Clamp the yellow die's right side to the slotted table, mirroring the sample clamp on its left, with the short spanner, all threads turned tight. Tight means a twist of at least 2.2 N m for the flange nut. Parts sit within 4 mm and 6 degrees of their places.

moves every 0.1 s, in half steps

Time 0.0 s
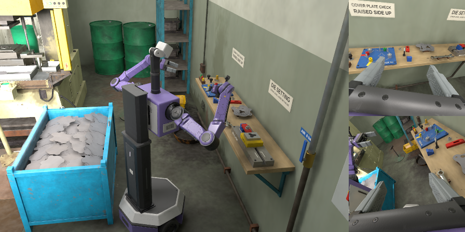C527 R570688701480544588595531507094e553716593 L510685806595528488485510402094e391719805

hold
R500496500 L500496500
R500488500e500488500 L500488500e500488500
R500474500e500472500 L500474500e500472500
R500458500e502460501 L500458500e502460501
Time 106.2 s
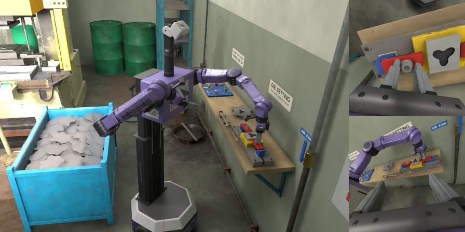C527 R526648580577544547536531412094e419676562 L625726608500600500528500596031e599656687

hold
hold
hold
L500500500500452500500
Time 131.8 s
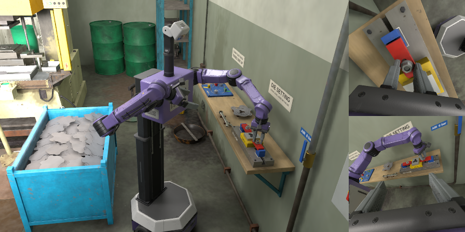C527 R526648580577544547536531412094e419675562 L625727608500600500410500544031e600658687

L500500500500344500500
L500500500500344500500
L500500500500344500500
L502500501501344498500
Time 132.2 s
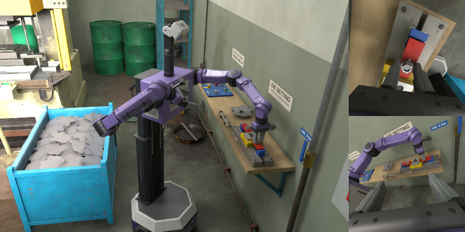C527 R526648580577544547536531412094e419675562 L625727608500600500409500459031e600659687

L502500501501346498500
L500498500500346500500
L498498499500344500500
L499500502500344500500
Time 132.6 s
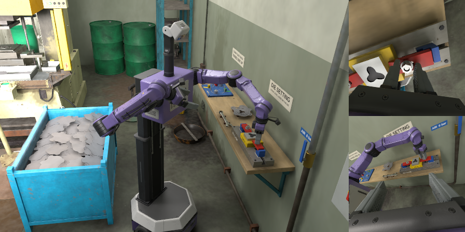C527 R526648580577544547536531412094e419675562 L625727608500600500473500404031e600660687

L499500502500344500500
L500500500500344500500
L500500500500344500500
L500500500500344500500
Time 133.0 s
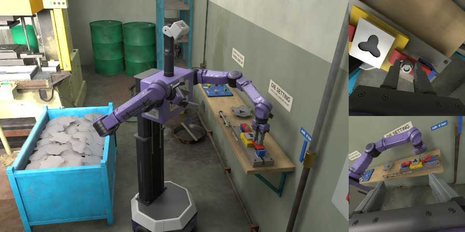C527 R526648580577544547536531412094e419675562 L625727608499600500556500417031e600661687

L500500500500344500500
L500500500500346500500
L500500500500346500500
L500500500500344500500
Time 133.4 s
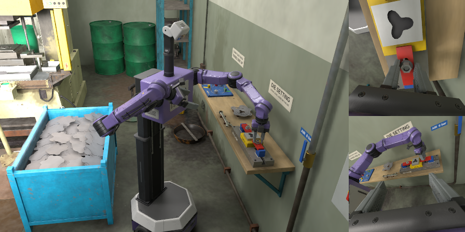C527 R526648580577544547536531412094e419675562 L625727608500600500599500490031e601662688

L500500500500352500500
L500500500500392500500
L499500502500440500469
hold
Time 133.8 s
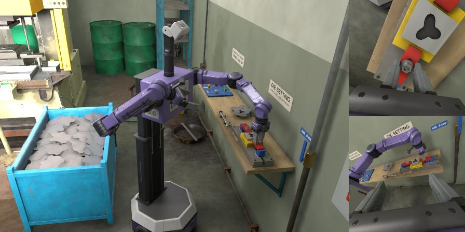C527 R526648580577544547536531412094e419675562 L625727608500600500589500545020e601663688

hold
hold
L500500500500508500500
L500500500500546500500
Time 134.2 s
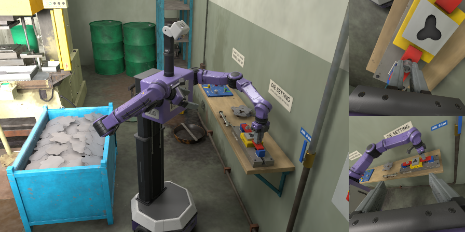C527 R526648580577544547536531412094e419675562 L625727608500600500590500544018e601663688

L500500500500590500500
L500500500500624500500
L500500500500640500500
L500500500500646500500
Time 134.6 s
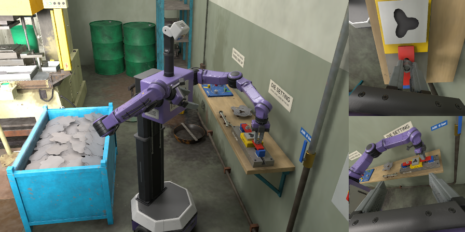C527 R526648580577544547536531412094e419675562 L625727608500600499598500479018e601662688

L500500500500646500500
L499500502500648500500
L499500502500648500500
L501500503501648498500
